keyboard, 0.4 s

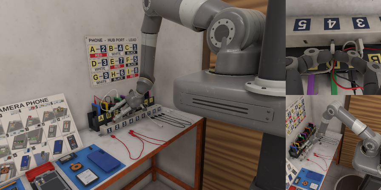R -118 414 1061, -46 80 39, -72 -8 -69, 1, tips 0 -15 157, 30 126 155, 0 9 160, -30 126 155. Base. Camera 1267, -1 27 96, 100 4 0

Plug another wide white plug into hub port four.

> d2 r1 s2 x1
